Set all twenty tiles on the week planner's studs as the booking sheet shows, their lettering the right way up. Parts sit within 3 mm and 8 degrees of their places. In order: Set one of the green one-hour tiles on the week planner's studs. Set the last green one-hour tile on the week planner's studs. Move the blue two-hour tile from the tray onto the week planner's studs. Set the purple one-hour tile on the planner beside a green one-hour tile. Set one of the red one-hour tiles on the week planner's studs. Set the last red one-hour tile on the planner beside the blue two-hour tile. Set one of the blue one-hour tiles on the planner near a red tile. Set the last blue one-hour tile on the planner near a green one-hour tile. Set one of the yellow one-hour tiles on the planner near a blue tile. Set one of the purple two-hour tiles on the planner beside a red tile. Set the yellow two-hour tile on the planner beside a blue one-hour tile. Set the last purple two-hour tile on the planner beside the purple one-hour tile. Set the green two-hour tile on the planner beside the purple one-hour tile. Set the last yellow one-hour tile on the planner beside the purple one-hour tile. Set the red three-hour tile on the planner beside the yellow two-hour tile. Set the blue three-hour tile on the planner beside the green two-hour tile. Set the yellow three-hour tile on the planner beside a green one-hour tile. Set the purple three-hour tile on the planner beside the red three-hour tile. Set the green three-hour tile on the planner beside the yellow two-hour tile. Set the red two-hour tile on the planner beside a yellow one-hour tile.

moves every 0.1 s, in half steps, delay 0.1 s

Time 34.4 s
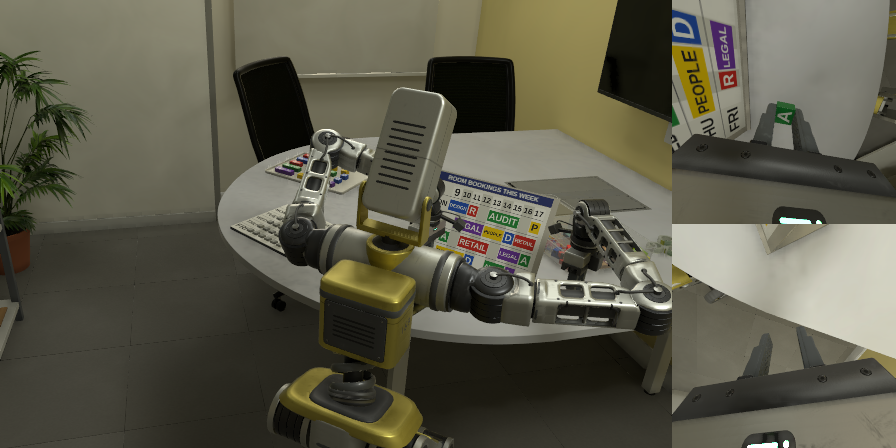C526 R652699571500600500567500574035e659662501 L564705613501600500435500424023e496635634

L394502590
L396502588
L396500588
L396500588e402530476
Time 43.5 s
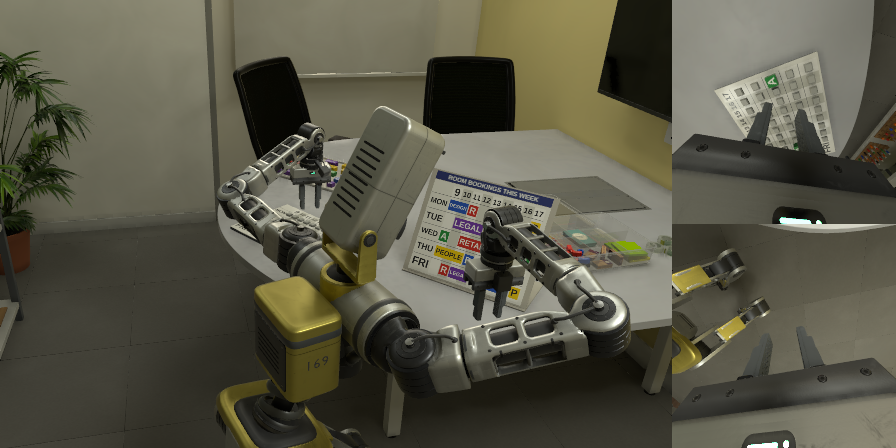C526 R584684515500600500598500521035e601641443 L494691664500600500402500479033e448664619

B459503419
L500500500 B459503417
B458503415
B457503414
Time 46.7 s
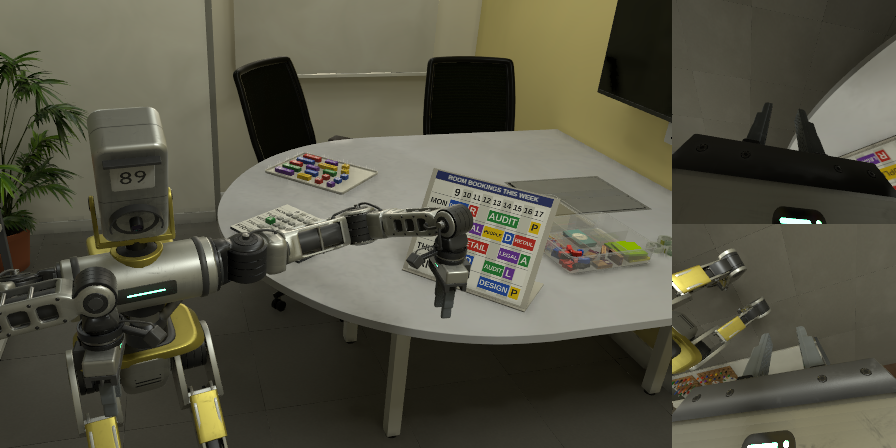C526 R415684449500600500518500402035e346641430 L566691535500600500482500598033e522664584

hold
hold
hold
hold
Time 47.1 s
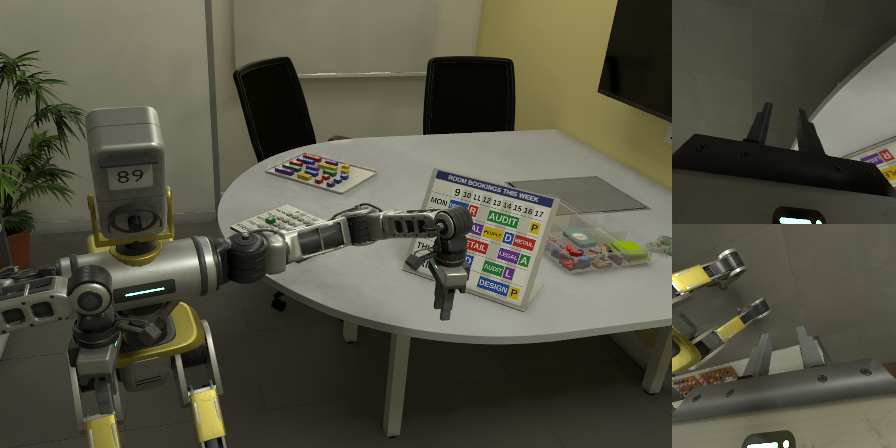C526 R414684450500600500517500402035e344641432 L565691533500600500484500599033e522664584

hold
B499500500
B496500499
B491500498
B485500498
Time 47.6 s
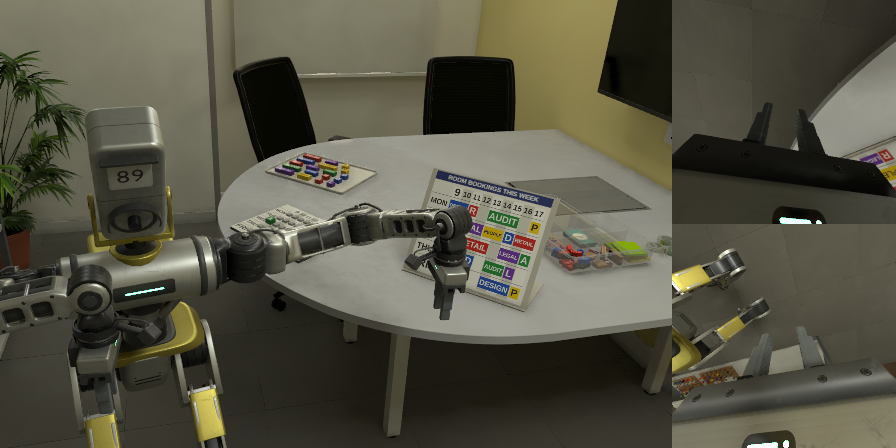C526 R413684451500600500517500401035e343641434 L565691534500600500484500599033e522664585

B480500497
B475500496
B470500495
B465500495
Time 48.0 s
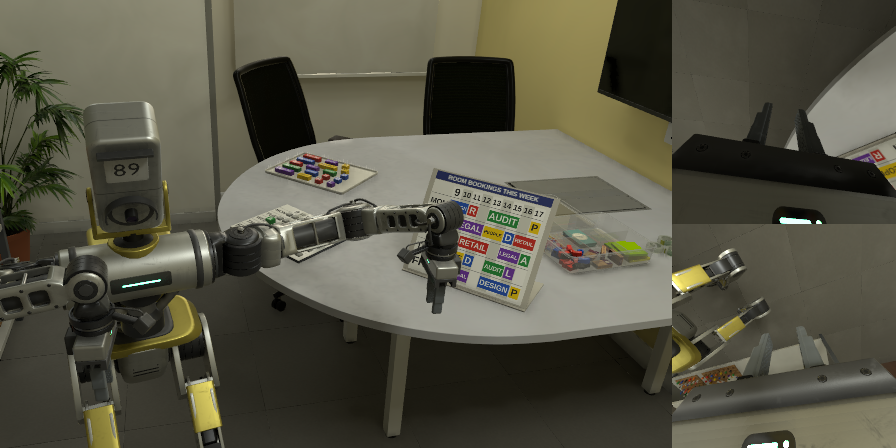C526 R408684459500600500516500401035e340641440 L561691541500600500485500599033e519664590

B460500494
B456501493
B452501492
B448500492
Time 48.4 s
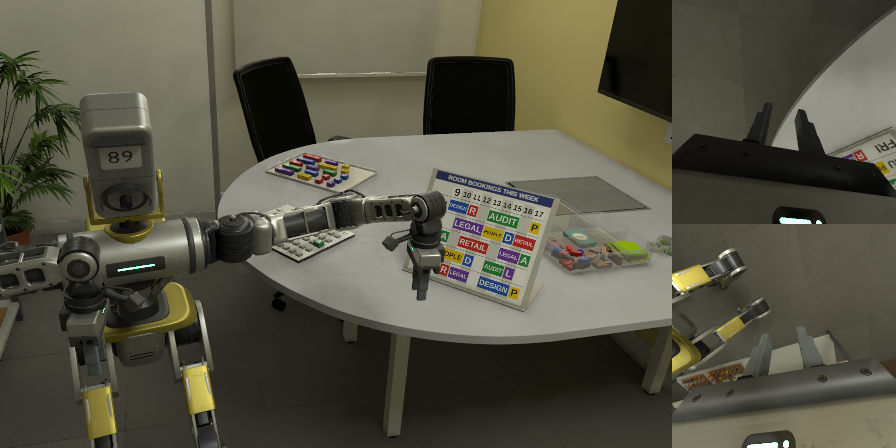C526 R399684478500600500514500401035e329641462 L553691556500600500487500599033e512664608

B444500492
B441500491
B438501490
B435501490
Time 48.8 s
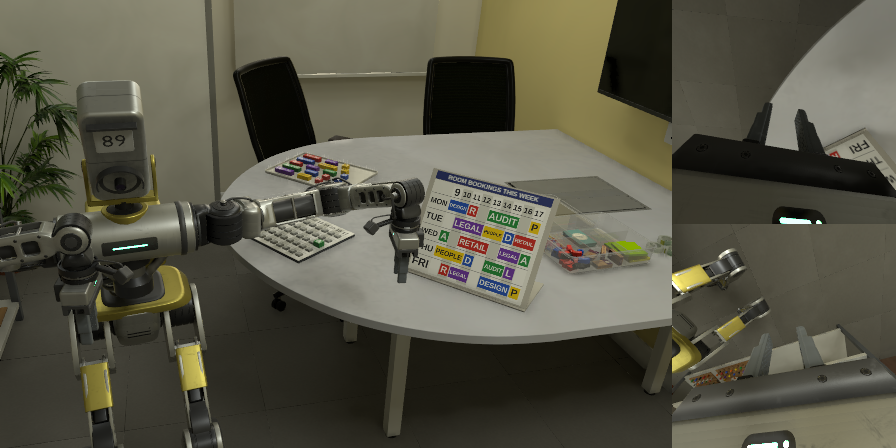C526 R388684498500600500512500401035e320641481 L545691572500600500490500599033e506664623

B432501489
B430501489
B429501489
B427500489
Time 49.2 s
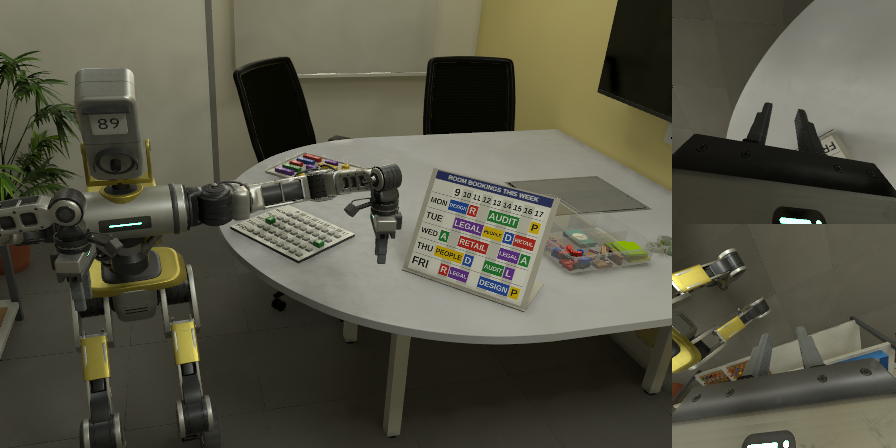C526 R375684525500600500509500400035e307641510 L534691595500600500493500600033e497664646

B426500488
B425501488
B425501488
B425501488
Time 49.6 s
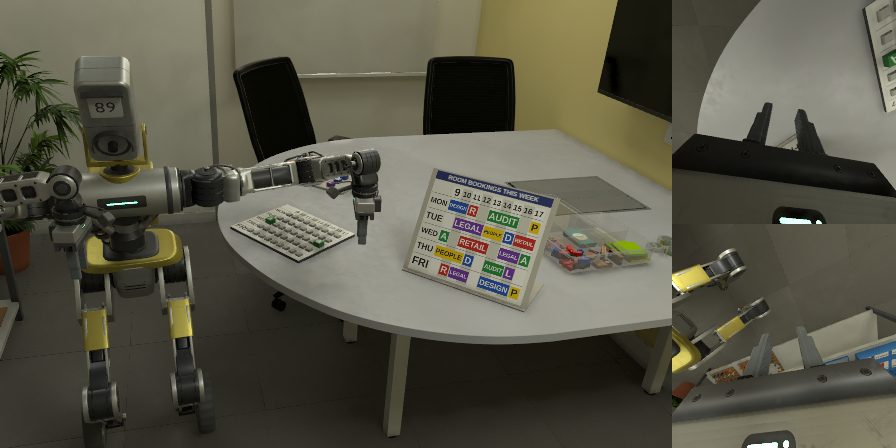C526 R361684560500600500505500400035e290641551 L522691623500600500497500600033e486664679

B426501489
B427501489
B427501489
B429501488
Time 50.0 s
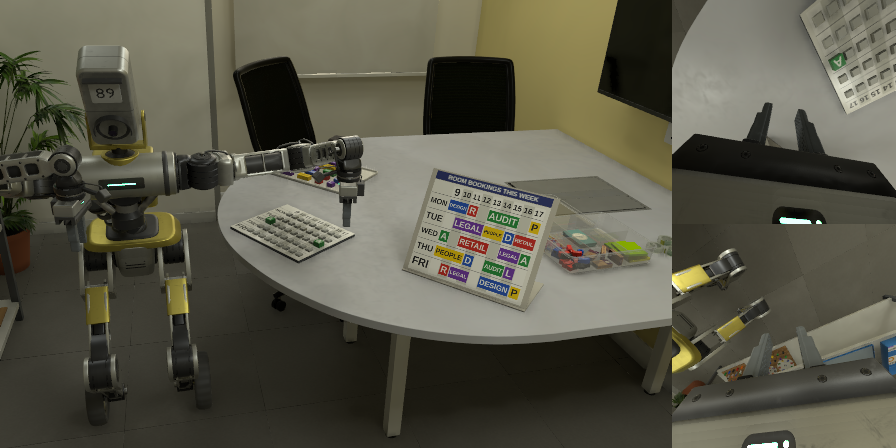C526 R350684587500600500502500400035e281641576 L514691645500600500500500600033e480664699

B431500489
B433500490
B435500490
B438501490
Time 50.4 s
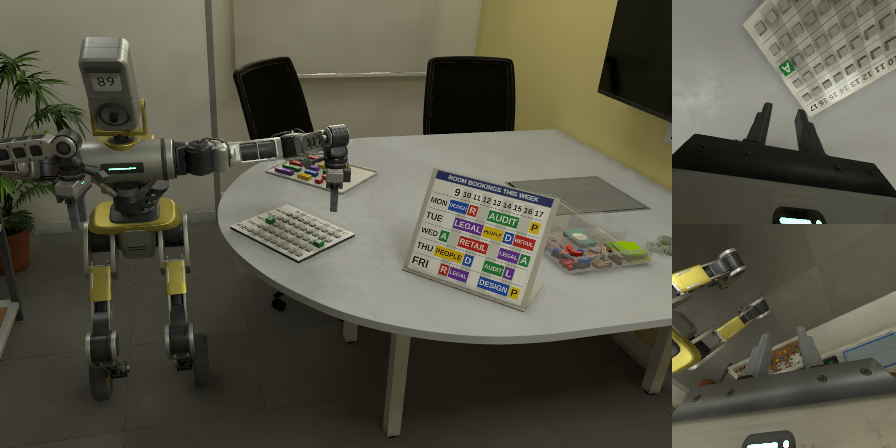C526 R339684619500600500498500400035e268641615 L504691672500600500503500600033e472664729

B442501491
B445501492
B449500492
B453500492
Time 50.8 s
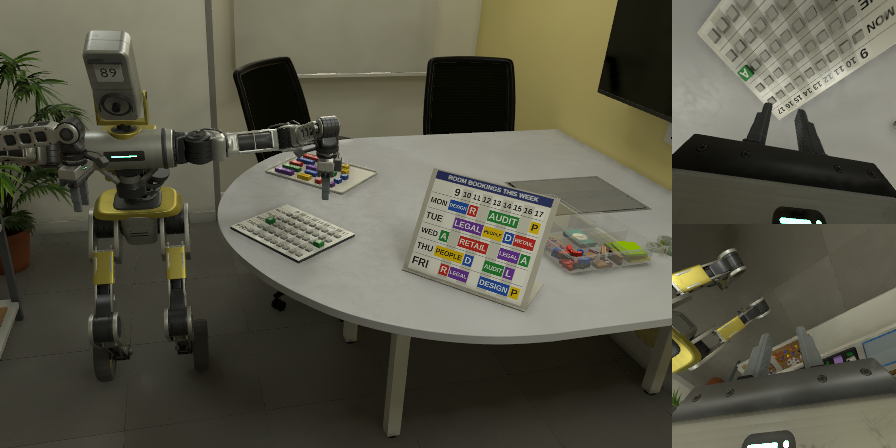C526 R332684643500600500495500400035e260641641 L498691691500600500506500600033e467664750

B457500493
B462500494
B466500495
B471500495
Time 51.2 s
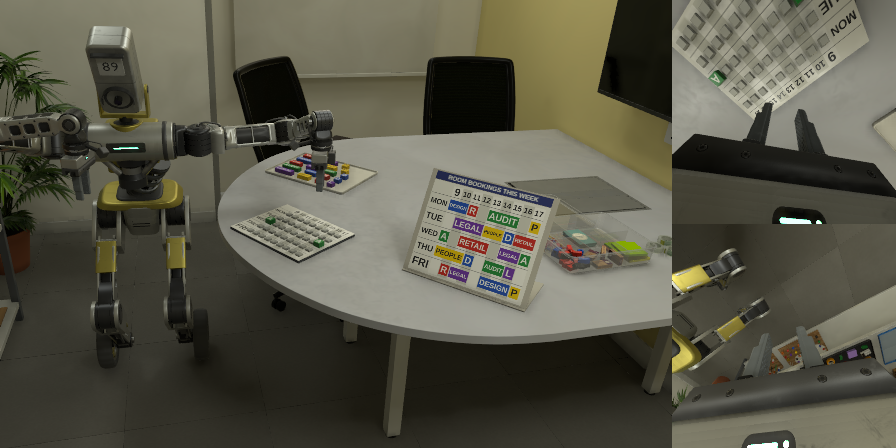C526 R327684658500600500494500400035e256641656 L495691704500600500508500600033e465664761

B476500496
B481500497
B486500498
B492500499
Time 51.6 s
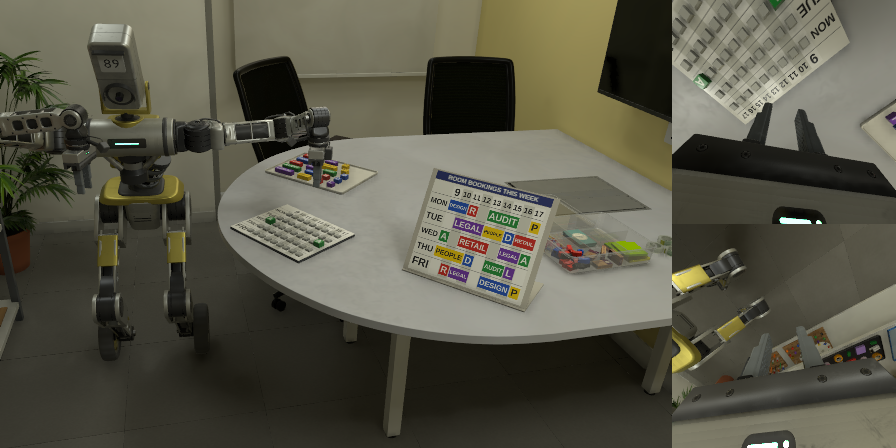C526 R324684668500600500492500400035e253641667 L492691711500600500509500600033e463664770

hold
hold
hold
hold
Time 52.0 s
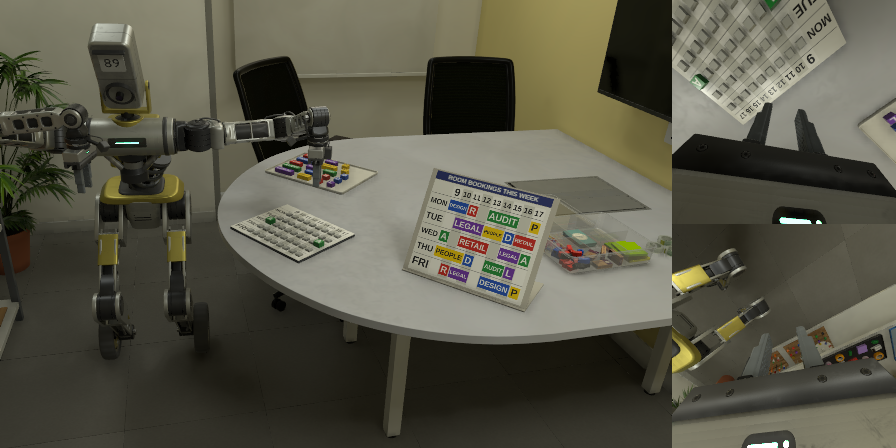C526 R324684669500600500492500400035e253641669 L492691712500600500509500600033e463664772

B500500501
B502500507
B506500519
B511500533
L502500502 B515501546
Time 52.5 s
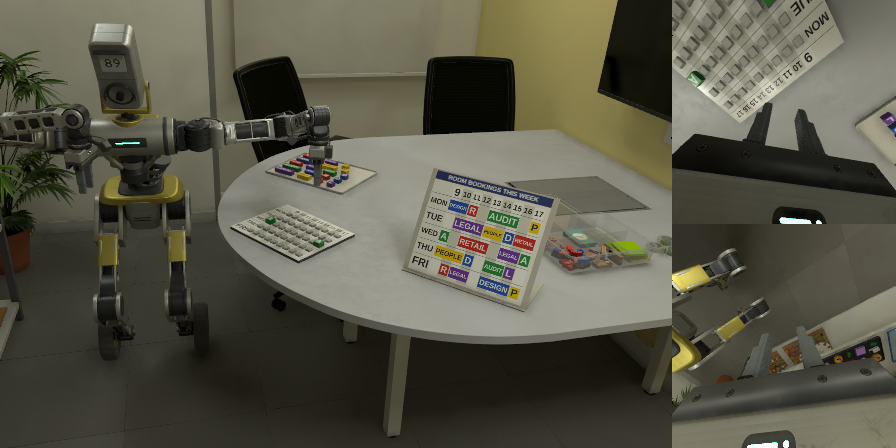C526 R328684667500600500496500400035e258641663 L494691717500600500505500600033e462664776

R502500500 B518501557
B520501565
L500502502 B522501571
B524502574
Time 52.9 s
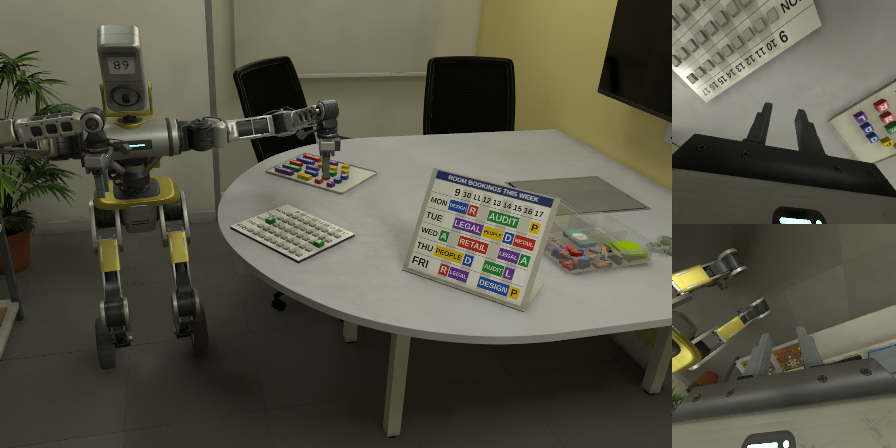C526 R343684661500600500511500401035e273641647 L499691735500600500490500600033e459664788

B524502574
L500500500 B523502572
R500500500 B521501567
B519501559
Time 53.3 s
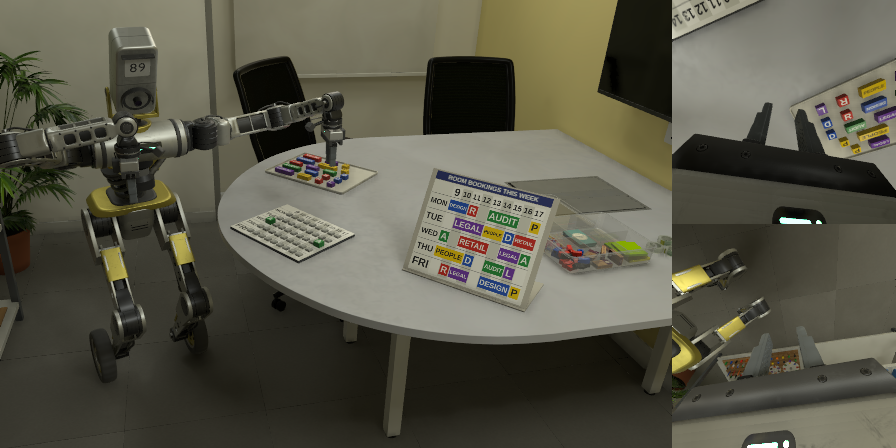C526 R366684655500600500533500406035e301641627 L503691762500600500469500595033e452664805

B515501549
L500500498 B512501537
B507500524
B503500511
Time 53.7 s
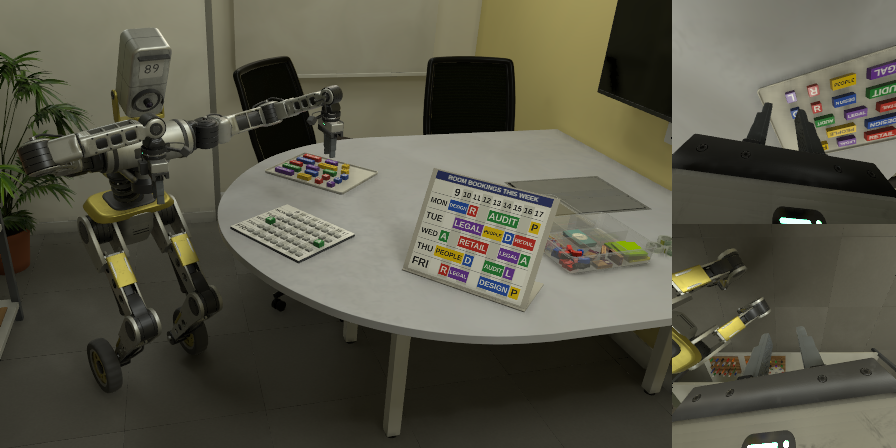C526 R384684654500600500548500412035e325641615 L501691782500600500454500589033e444664816

R496500500 L500498498
R498500500
hold
hold
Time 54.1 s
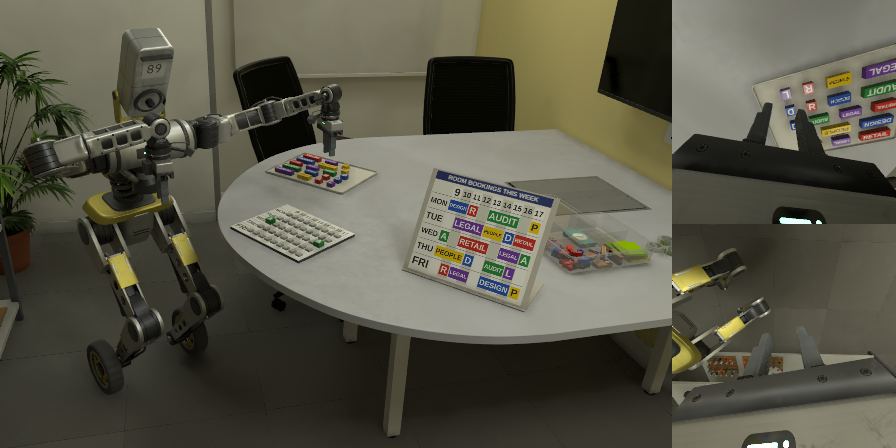C526 R384684655500600500548500413035e325641615 L501691783500600500453500588033e444664817

L498500504500492500500
L494500512500478500500
L486500526500448500500
L478500540500422500500e464480526
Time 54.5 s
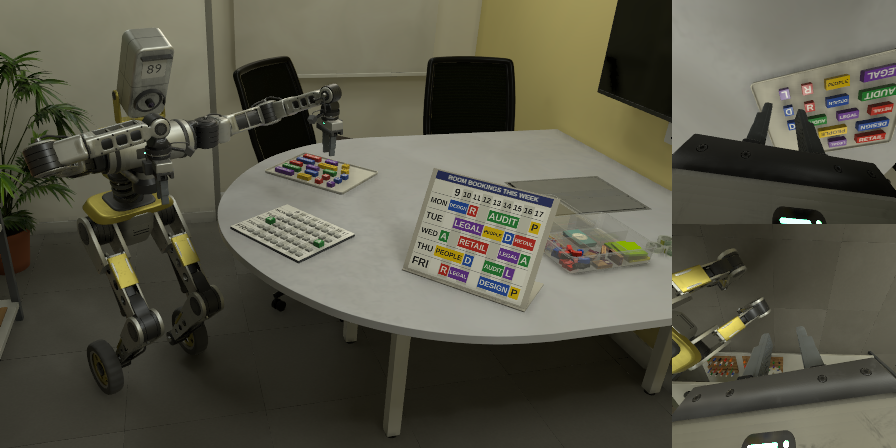C526 R385684654500600500548500413035e325641615 L500691785500600500442500582033e442664818

L472500550498404500500e444458536
L470500554498396500500e434436534
L470498556500392500500e434422524
L470498554500392500500e440434516
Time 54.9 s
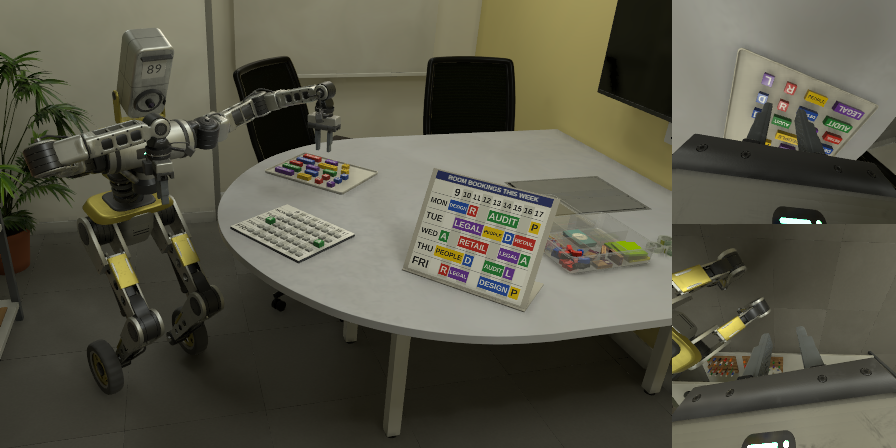C526 R385684655500600500549500413035e325641615 L495691794500600500405500533033e432656824

L472500554500392500500e448462514
L472510554500392500500
L472538552500398500500
L474568546500410500500
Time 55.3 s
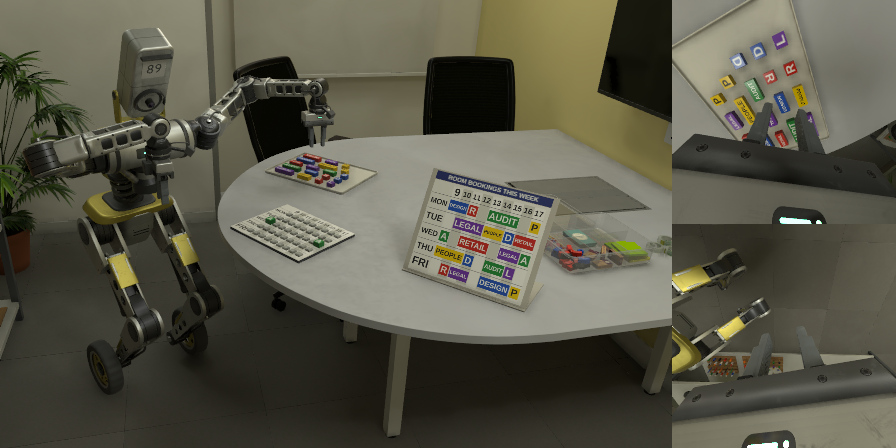C526 R385684655500600500549500413035e325641615 L488692807500600500416500446033e418645828

L484594532500436500500
L492604516500464500500
L496580506500486500500e500520506
L498546502
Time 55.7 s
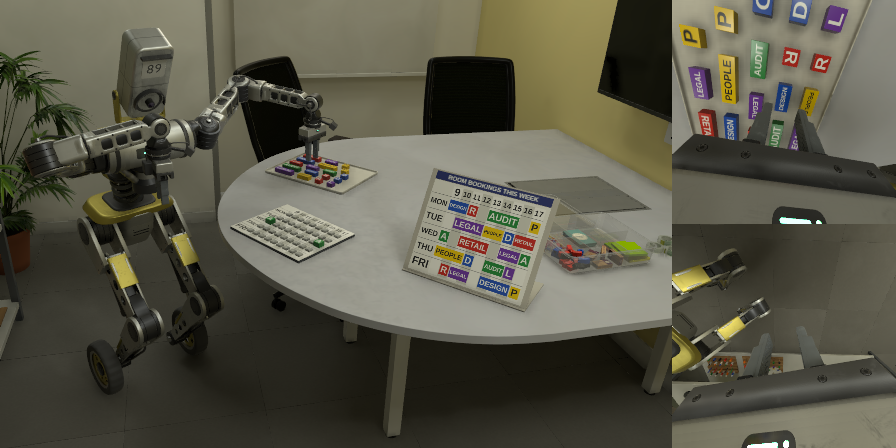C526 R385684655500600500548500413035e325641615 L485710813500600500443500418033e415646829

L500518500
hold
hold
L502512500
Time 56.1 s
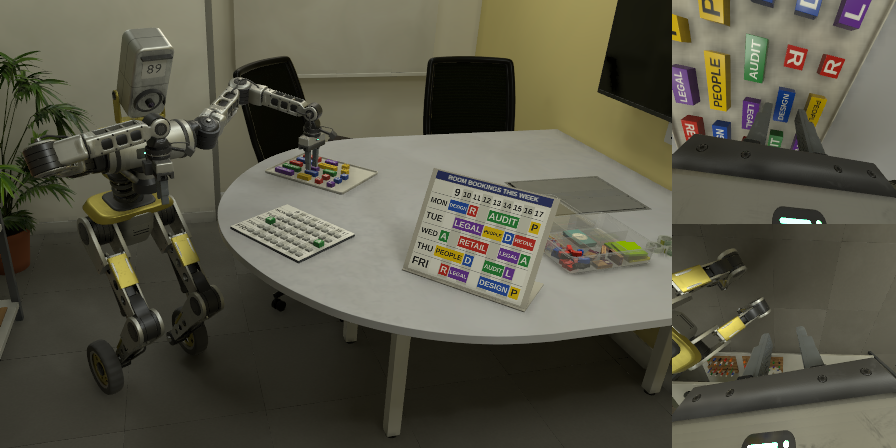C526 R385684654500600500548500413035e325641615 L484716813500600500445500417033e415648829

L504524500500498500500
L504530500
L502528500
L502518500
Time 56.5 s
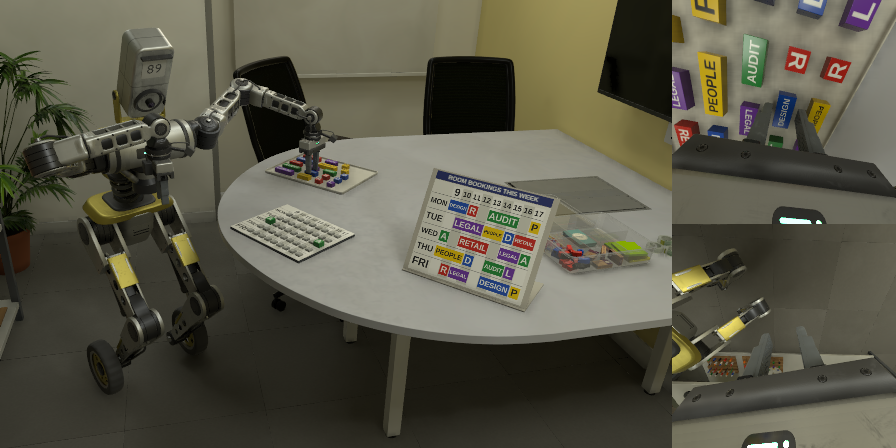C526 R385684654500600500548500413035e325641615 L485720813500600500445500416033e417649829

hold
hold
hold
L500500500500500500467
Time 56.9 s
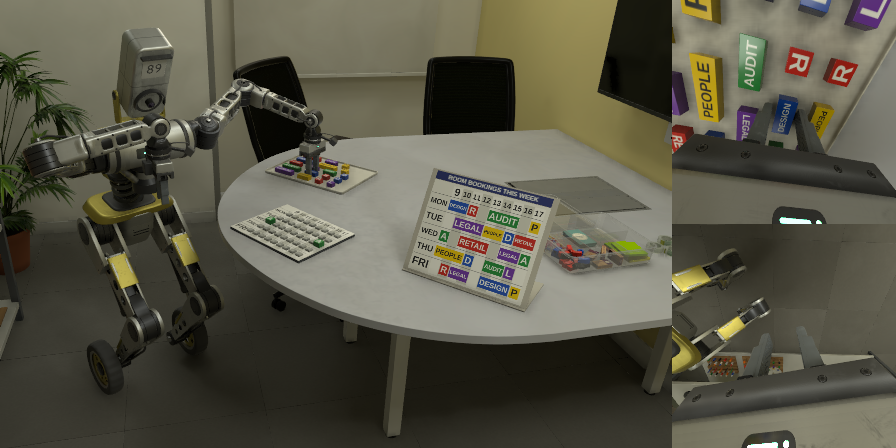C526 R385684654500600500548500413035e325641615 L485722813500600500445500416033e417649829

hold
hold
hold
L500492500
L500478500
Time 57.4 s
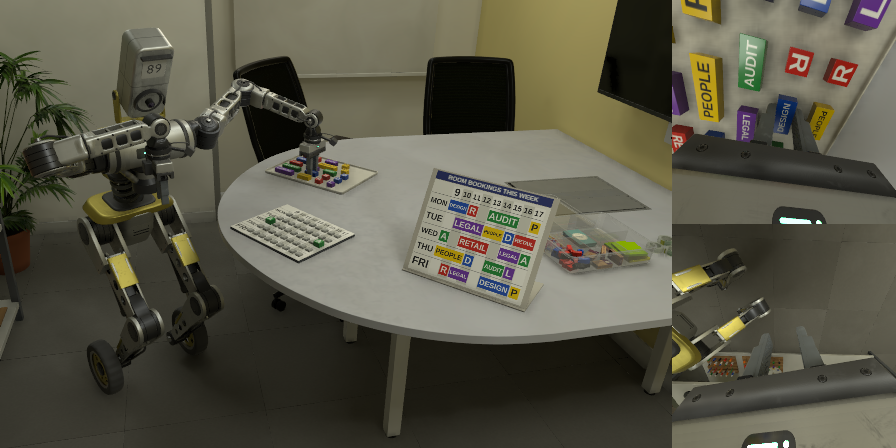C526 R385684655500600500548500413035e325641615 L485722813500600500445500416023e417649829

L498452490
L494426474
L492424444500502500500
L488448408500506500500e514496494
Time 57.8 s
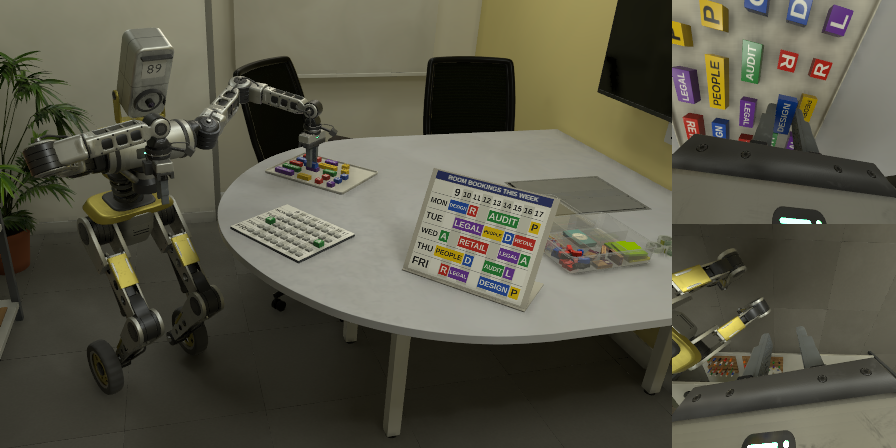C526 R384684655500600500548500413035e325641615 L484708807500600500445500417023e416646829

L485476380e530506492
L483494370500506500500
L483500368498506502500
L483502366498506502500
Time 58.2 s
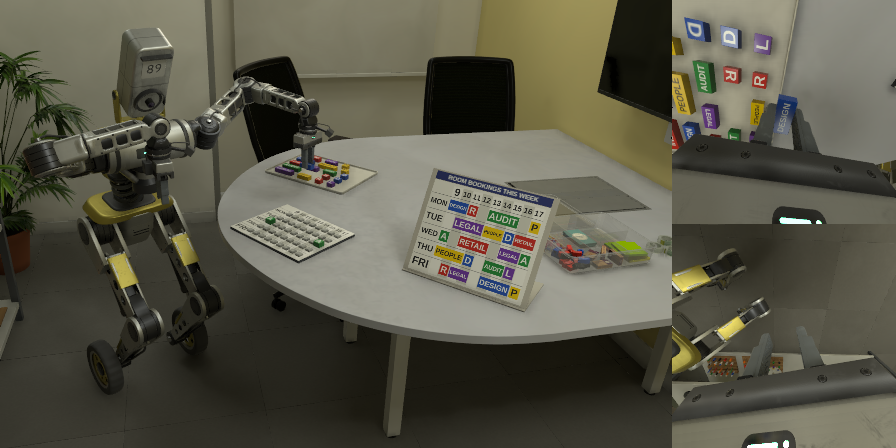C526 R385684654500600500548500413035e325641615 L481705780500600500441500419023e425647826

L483502366498506500500
L483500366500506500500
L483500366500506500500
L483502366498506500500
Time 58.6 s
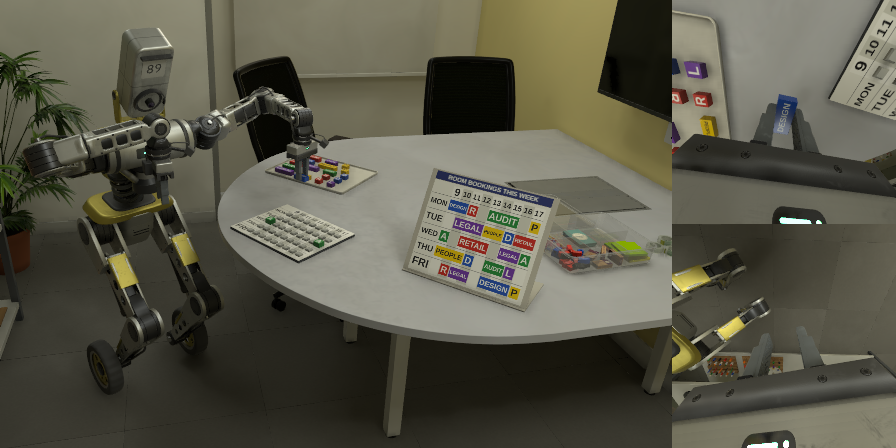C526 R385684655500600500548500413035e325641615 L477705751500600501437501422023e445658815

L483502368498506500500
L483502368500506500500e585594374
L485506380500506500500e563556378
L486516402500506500500e538522410
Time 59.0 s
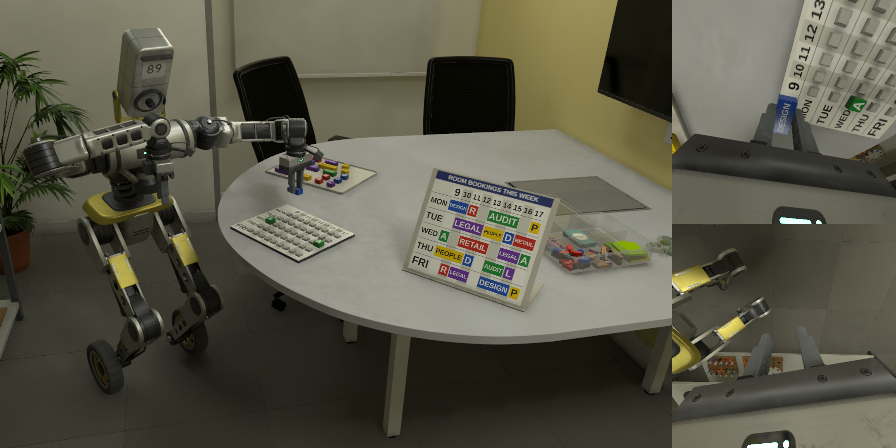C526 R385684655500600500548500413035e325641615 L474706727500600500434500425023e460675796

L490530438e518506450
L496538472
L498534492
L500522500
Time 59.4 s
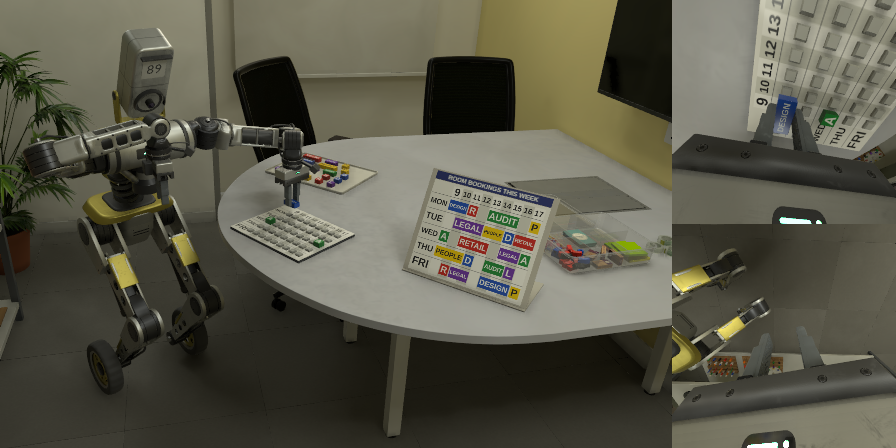C526 R385684654500600500549500413035e325641615 L472712715500600501433500426023e465678784

L500510500
L500504500
hold
hold
L502510498
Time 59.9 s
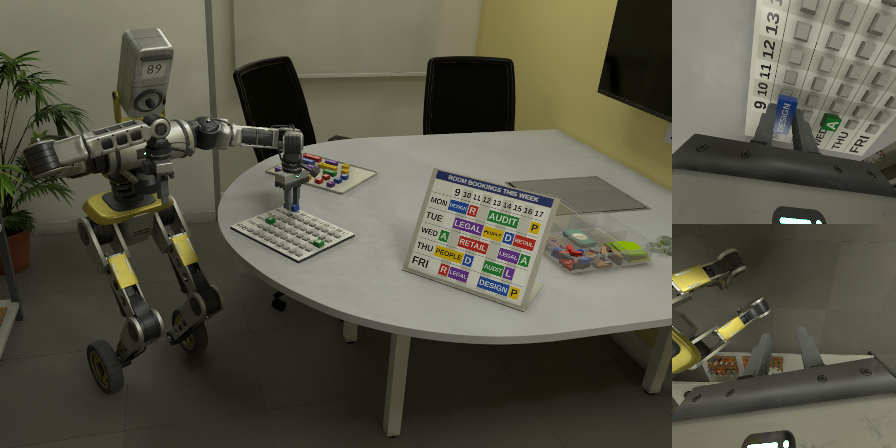C526 R385684654500600500548500413035e325641615 L472714715500600500433500426023e465679784

L504522498
L502528498
L500526500
L500520500
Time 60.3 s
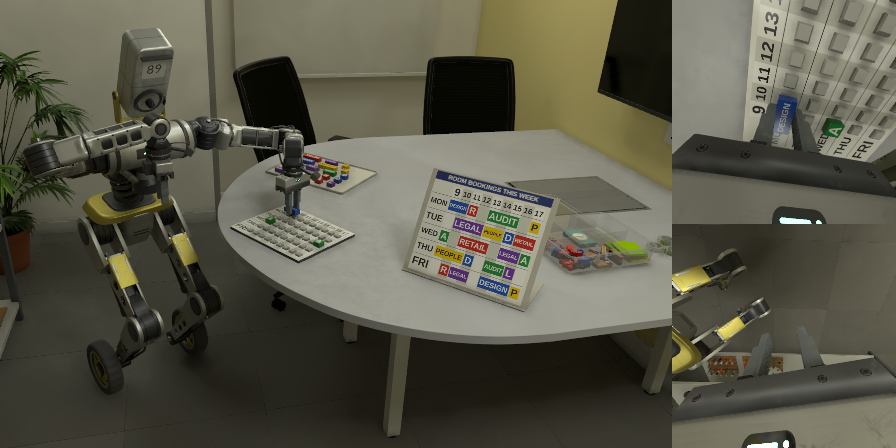C526 R385684654500600500548500413035e325641615 L473718715500600500433500426023e464680784

L500514500
L500510500500500500500
hold
hold
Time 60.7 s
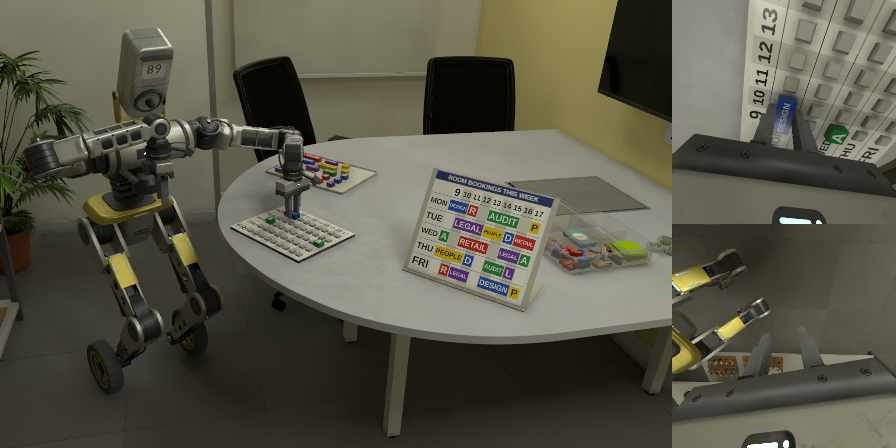C526 R384684654500600500548500413035e325641615 L473721715500600500433500426023e464680785

L500500500
hold
hold
hold
L500500500500500500510
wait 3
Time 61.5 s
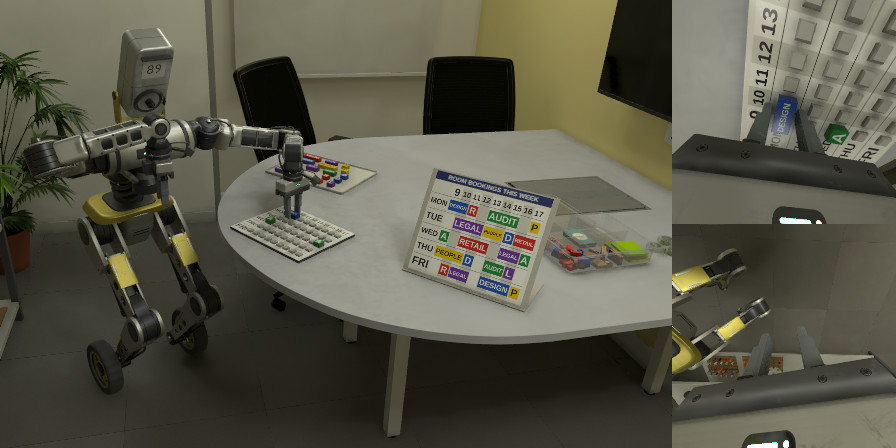C526 R385684654500600500548500413035e325641615 L473721715500600500433500426033e464680785

L500496500
L500482500
L502464508
L510442524
L522438550500498500500
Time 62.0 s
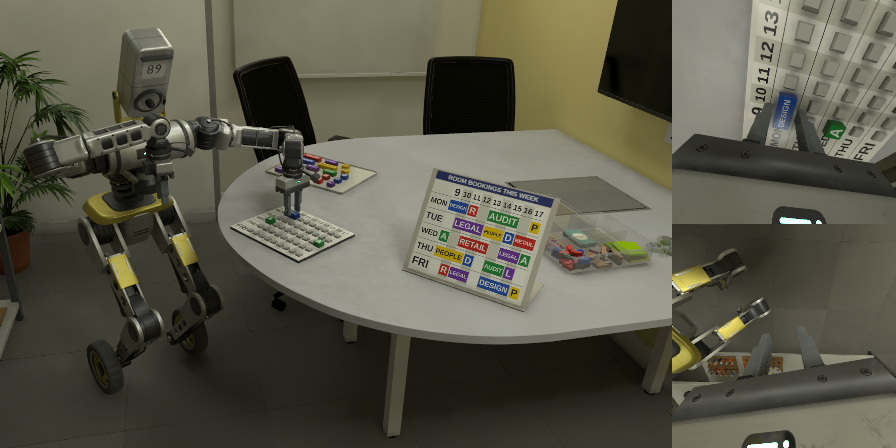C526 R385684654500600500548500413035e325641615 L473717715500600500433500426033e464679785

L536460582500494500500
L546486608500492500500
L551498620500492500500
L553500624500492500500
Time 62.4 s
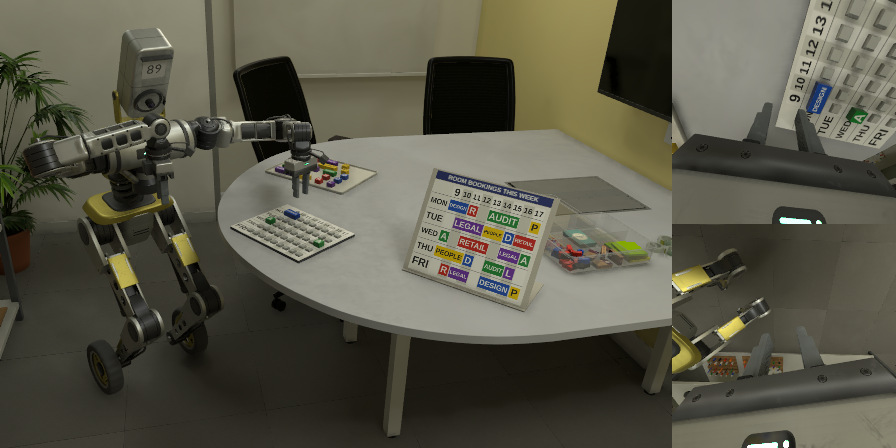C526 R385684655500600500548500413035e325641615 L480708732500600500436500423033e459672798

L555500624500492500500
L555500624500492500500
L553500624500492500500
L551506622500492500500e462476530
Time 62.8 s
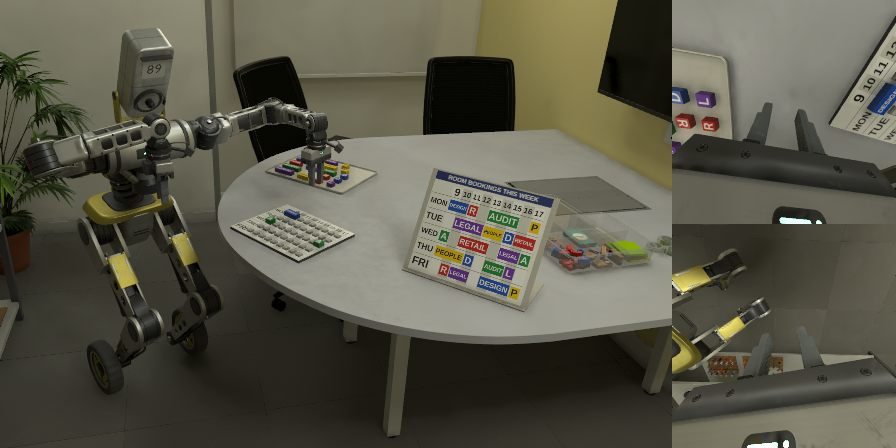C526 R385684654500600500548500413035e325641615 L492708758500600499440499420033e446661814

L550514614500494500500
L542522594502494498500
L528530562
L514530532502498500500
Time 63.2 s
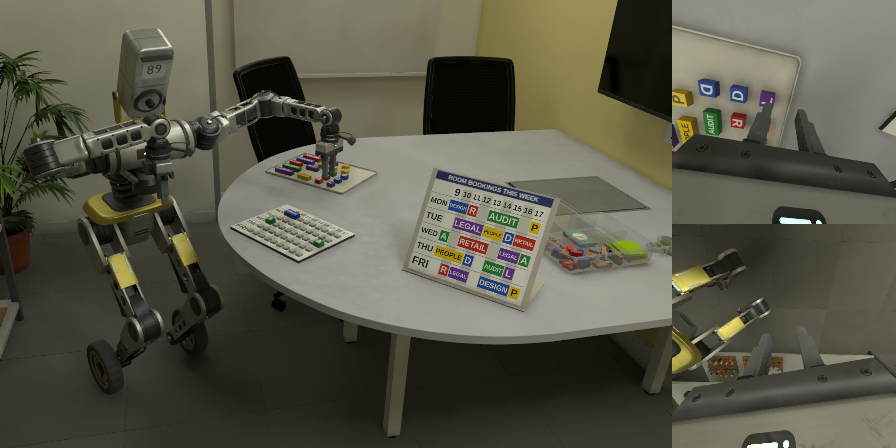C526 R385684655500600500548500413035e325641615 L502711783500600499445499417033e439657819

L506522510
L502512500
hold
hold
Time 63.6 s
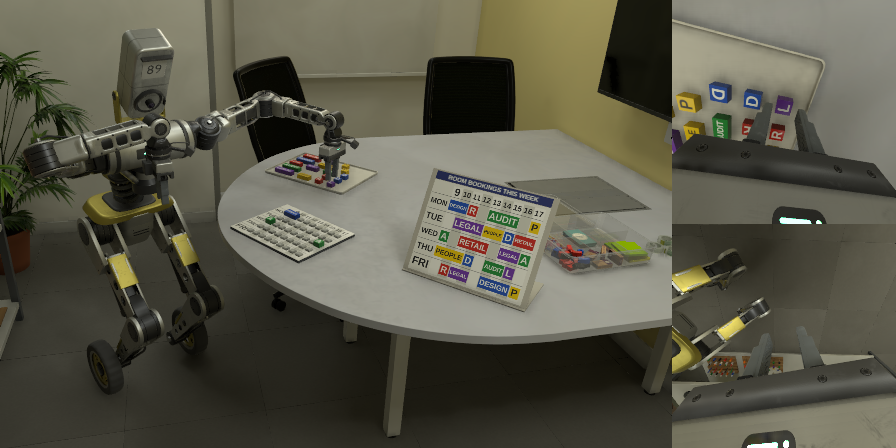C526 R385684654500600500548500413035e325641615 L504716787500600500445500416033e439657819

hold
L500512500
L500524500500502500500
L500530498
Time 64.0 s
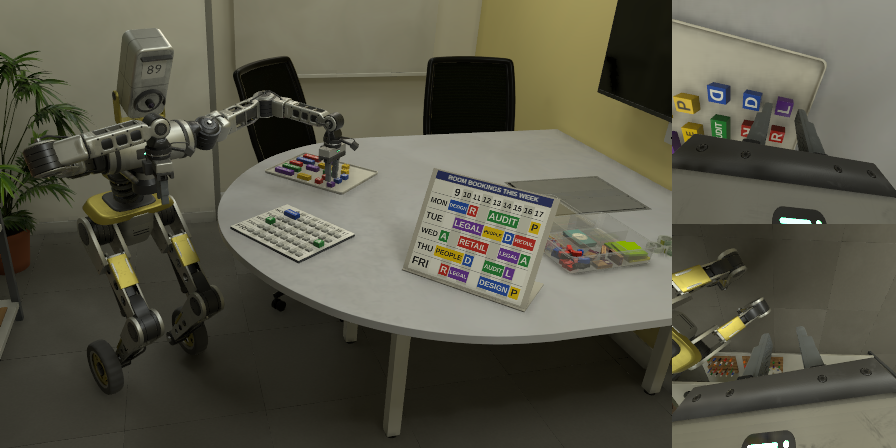C526 R385684655500600500548500413035e325641615 L504718787500600500445500416033e440657819

L498528500
L500518500
hold
hold
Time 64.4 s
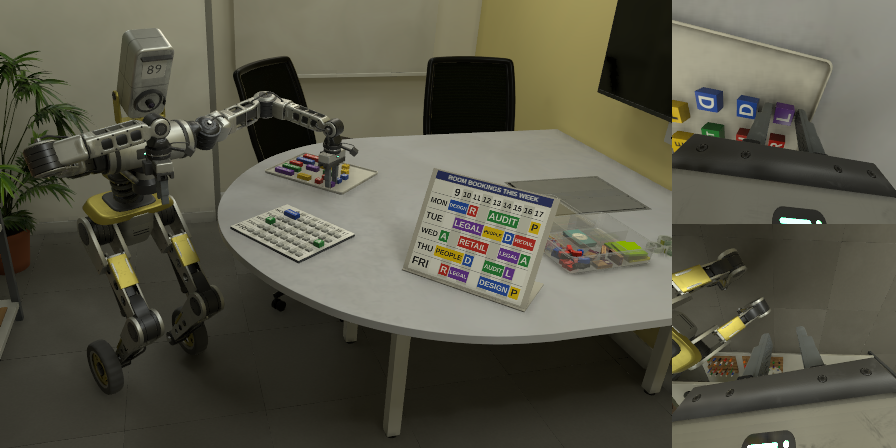C526 R385684654500600500549500413035e325641615 L504722787500600500445500417033e440657819

hold
L500500500500500500467
hold
hold
hold
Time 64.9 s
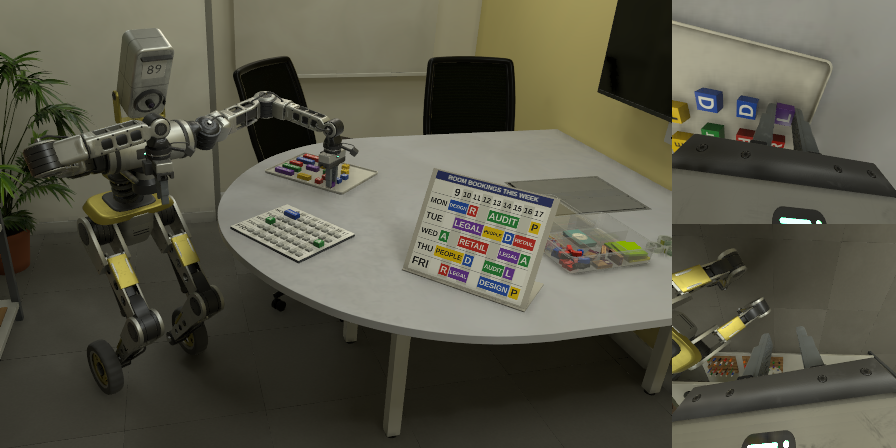C526 R385684654500600500548500413035e325641615 L504722787500600500445500417023e440657819

L500492500
L500478500
L498454490
L494426474
L490424444500502500500
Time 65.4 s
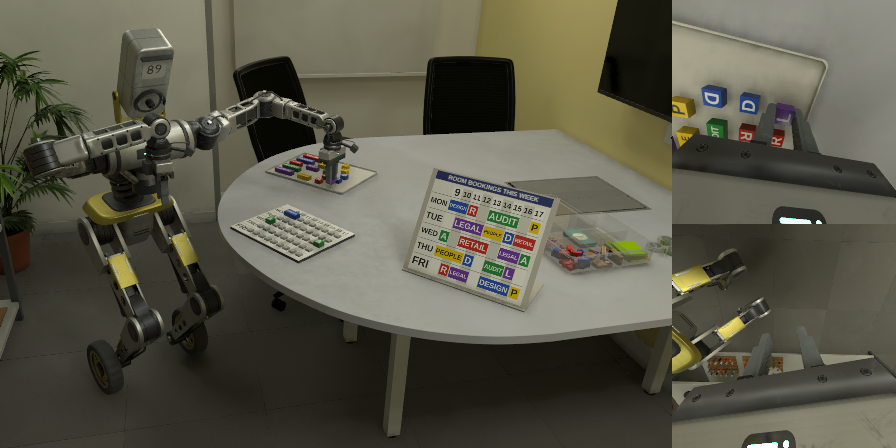C526 R385684655500600500548500413035e325641615 L504717786500600500445500417023e440657819

L484448410500504500500
L480476384500504500500
L479494372500504500500
L479500368500504502500
